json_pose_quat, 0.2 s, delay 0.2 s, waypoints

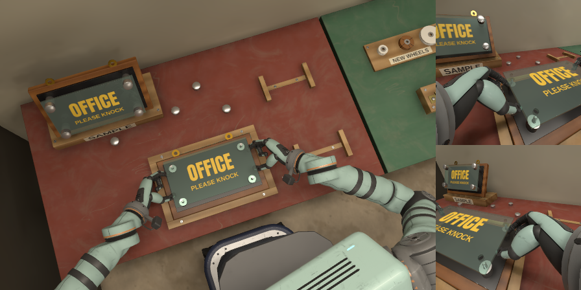R 411 -39 62, 1 72 -70, 100 -2 0, 25, tips 12 14 104, 12 65 105, 5 37 60. L 413 199 62, -1 -72 -70, -100 1 0, 28, tips 13 -11 104, 13 -68 105, 6 -36 62. Base. Camera 235 139 1163, 21 -9 -97, -32 -95 2
{"right": {"position": [0.411, -0.039, 0.062], "rotation": [0.272, -0.656, -0.647, -0.278], "gripper": 0.025, "thumb": [0.012, 0.014, 0.104], "index": [0.012, 0.065, 0.105], "middle": [0.005, 0.037, 0.060]}, "left": {"position": [0.413, 0.199, 0.062], "rotation": [0.277, 0.648, -0.655, 0.275], "gripper": 0.028, "thumb": [0.013, -0.011, 0.104], "index": [0.013, -0.068, 0.105], "middle": [0.006, -0.036, 0.062]}, "base": [0.000, 0.000, 0.000]}

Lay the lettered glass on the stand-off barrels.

{"right": {"position": [0.412, -0.041, 0.052], "rotation": [0.279, -0.653, -0.647, -0.278], "gripper": 0.026, "thumb": [0.013, 0.012, 0.105], "index": [0.013, 0.066, 0.105], "middle": [0.005, 0.037, 0.061]}, "left": {"position": [0.410, 0.197, 0.052], "rotation": [0.275, 0.651, -0.652, 0.276], "thumb": [0.014, -0.010, 0.105], "index": [0.014, -0.067, 0.105]}}
